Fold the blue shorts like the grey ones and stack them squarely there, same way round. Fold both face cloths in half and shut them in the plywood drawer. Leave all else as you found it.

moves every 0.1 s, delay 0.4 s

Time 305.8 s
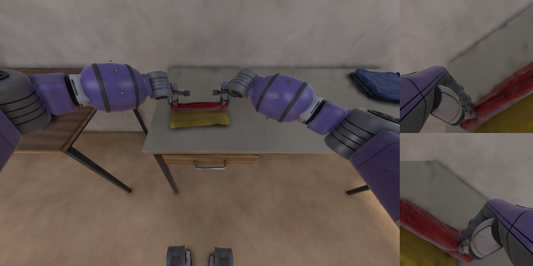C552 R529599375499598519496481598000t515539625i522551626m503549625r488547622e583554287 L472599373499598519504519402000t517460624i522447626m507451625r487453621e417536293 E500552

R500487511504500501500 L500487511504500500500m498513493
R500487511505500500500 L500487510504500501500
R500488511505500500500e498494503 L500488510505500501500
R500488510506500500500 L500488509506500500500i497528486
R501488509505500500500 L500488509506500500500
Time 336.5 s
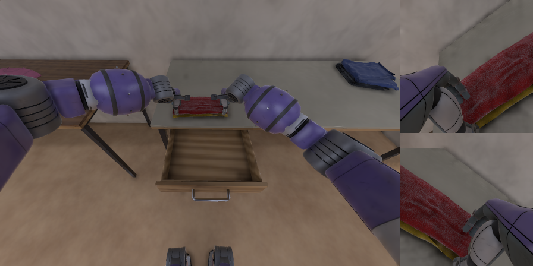C552 R529607372500599511501489599048t515515624i521578626m504578625r487579621e577567284 L474608372501599511498511401048t515485624i521422625m504422625r487422621e420540294 E500552

hold
R500504500 L500503500
R501507501 L500507500501500501500
R501509501 L500509500e503502501
R500509500501500500500 L501510499501500500500
R500510500 L501509500
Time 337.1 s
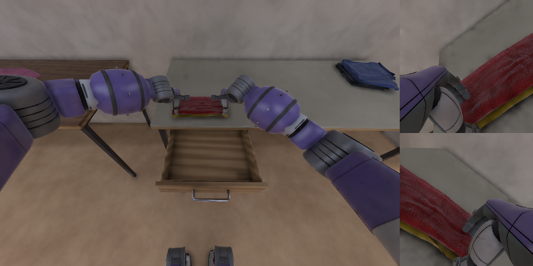C552 R530608372500599511501489599048t515515624i521578626m504578625r487579621e577567283 L474608372501599511498511401048t515485624i521422625m504422625r487422621e419540294 E500552

R500511500501500500500 L500511499501500500500
R500510501501500500500 L500510500
R500510500501500500500 L500510500501500500500
R500509500501501500500 L501509500501500500500
R500509500 L500509499
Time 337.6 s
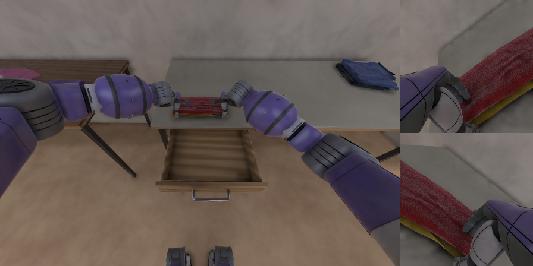C552 R530612372500599511501489599048t515515624i521578626m504578625r487579621e576569283 L474612372500599512498512401048t515485624i521422625m504422625r487422621e420542294 E500552

R500506500501500500500 L500506500
L500504500500500500500m501500500
R501504500
hold
Rt500502501i500497500m500498501r500497500 Lt500497500i500502500m500502500r500503500
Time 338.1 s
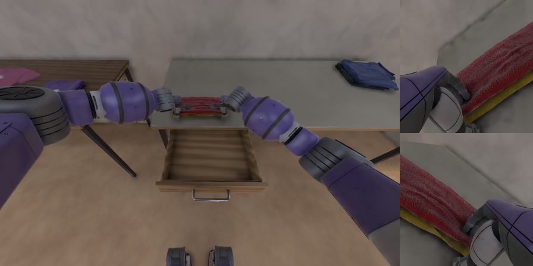C552 R530617373500599513502487599048t515515624i521578625m504578625r487579621e575571282 L474617373500599514498514401048t515485624i521422625m503422625r487422621e421545294 E500552

Rt500505500i500495500m500496500r500495500 Lt500495500i500505500m500504500r500505500
Ri500495500m500495500r500495500 Lt500495500r500505500
Rt500505500i500495500m500495500r500495500 Lt500496500i500505500m500504500r500505500
Rt500504500i500494500m500495500r500495500 Lt500496500i500505500m500504500r500505500
Ri500494500m500495500r500495500 Li500505500m500504500r500505500
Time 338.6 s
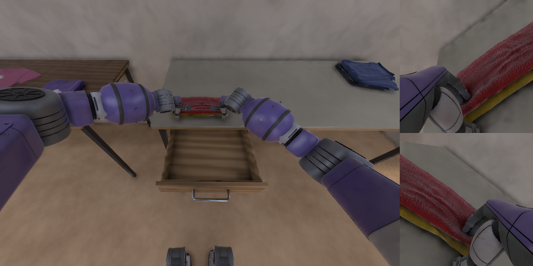C552 R530617373500599515502485599047t515516625i521577625m504577625r487578621e576572281 L474617373500599515499515401046t515483624i521423625m504422625r487423622e421545294 E500552

Rt500504500i500494500m500495500r500495500 Lt500496500i500505500m500504501r500505500
Rt500504500i500493499m500495500r500495500 Lt500496500i500506500m500504501r500505500
Rt500504500i500493499m500495500r500495500 Lt500496500i500506500m500505500r500505500
Rt500504500i500493499m500495500r500495500 Lt500496500i500507500m500506500r500506500
Rt500504500i500494500m500495500r500495500 Lt500496500i500508499m500506500r500506500
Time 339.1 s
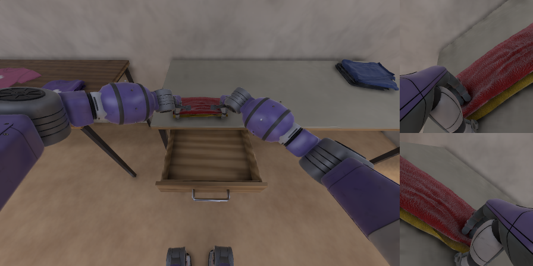C552 R530617373500599515502485599036t515522624i521573626m504573625r487570621e576572281 L474617373500599515498515401036t515477624i521427626m504427625r487430622e421545294 E500552

Rt500504500i500495500m500495500r500495500 Lt500495500i500508499m500505500r500506500
Rt500504500i500494500m500495500r500495500 Lt500495500i500506499m500506500r500506500
Rt499504500i500493499m500495500r500495500 Lt500494500i500503500m500506500r501506499
R500505499498500500500t499505500i500493499m500495500r500495500 Lt500495500i500501500m500506500r501507499
Rt500505500i500493499m500495500r500495500 Lt500495500m500506500r500506499
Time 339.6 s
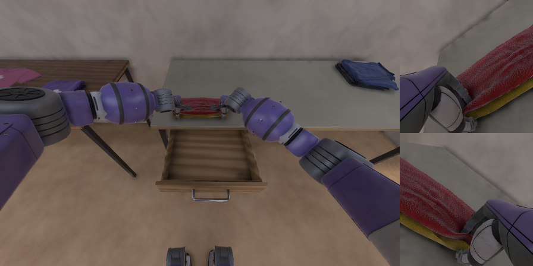C552 R530616373500599515502485599024t515528624i521567626m504567625r487562622e576572281 L474616373500599515498515401027t515473625i521432626m504432626r487438622e421545294 E500552

Rt500506500i500498500m500495500r500495500 Lt500495499m500501499r500506500
Rt500507500m500494500r500495500 Lt500494499r500505500
Rt500508499i500499499m500499499r500494500 Lr500506500
Rt500509499m500500499r500495500 Lt500495500r500506499
Rt500508498i500495499m500496499r500504500 Lt500495500m501500500
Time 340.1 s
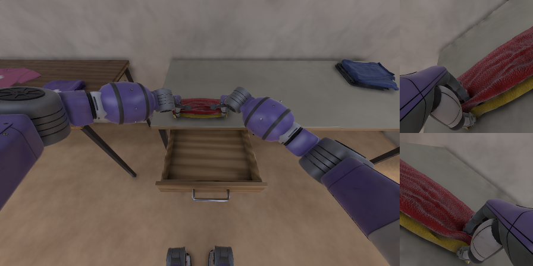C552 R530616373500599515502485599015t515533625i521562626m504562626r487554622e576571282 L474616373500599515498515401015t515466625i521435626m504437626r487446622e421545294 E500552

Rt501520493i499488497m501492498 Lt500494499
Rt500511497i500495499m500497499r500507500 Lt500493499
Rt502526489i500487495m500493496 Li500503499m500499500r501498499
Rt500507498i500495499m500497499r500501500 Lt501487495i500509497m500503499r501490499
Rt502522491i499487496m501492498 Lt500497499i500505499m500502500r501500500
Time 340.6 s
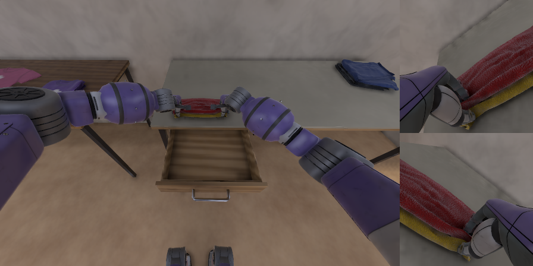C552 R530616373500599515502485599011t515538625i521563626m504563626r487551622e576571282 L474616373500599515498515401013t515463625i521434626m504436625r487451622e421545294 E500552

Rt504535481i499478491m501487495 Li500501500m500504501r500505500
Rt506541475i499475489m501485494 Lt501487495i499507498m500502499r500495500
Lt503470487i499516495m500507497
Lt505458476i499524490m500511495
Rt506539476
